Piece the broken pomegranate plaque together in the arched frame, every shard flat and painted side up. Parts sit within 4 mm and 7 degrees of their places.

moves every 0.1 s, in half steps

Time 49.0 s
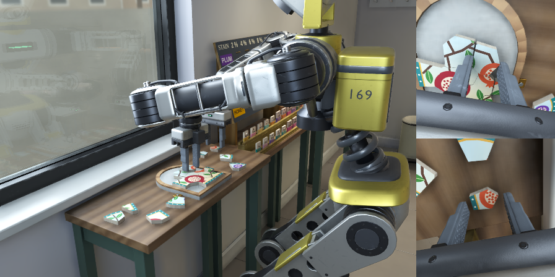C518 R503615579500600500418500558048e563531607 L484612523497600497565504576035e469547455

R500510500 L501504499492500506500
R500508500 L501502499493500504500
L500502497496500504500
R500502500
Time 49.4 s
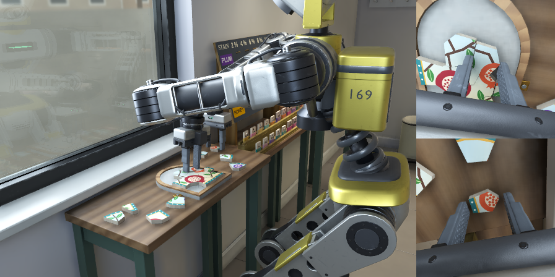C518 R503616579500600500418500558048e562532607 L484613522493599492565510575035e470546458

hold
hold
hold
R500500500499498501485 L500500500500500500510
L500500500500500500505
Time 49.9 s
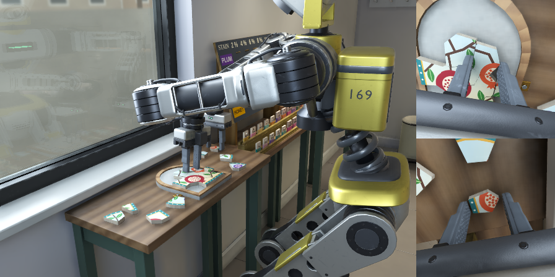C518 R503617579500600500418500557038e563532607 L484613522493599492565511575041e470546458

R501500499500500500500
hold
R500494500500500500495 L500496500
R500482500 L500488500
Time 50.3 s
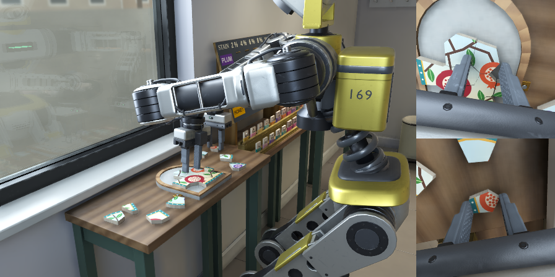C518 R503616579500600500418500557038e563532607 L484613522493599492565511575040e470546458

R499470496500496500500 L500478497
R496462487500490500500 L498470490501504499500
R492458470500474500500 L495474473503514497518
R485456449500454500500 L491488455504524496500
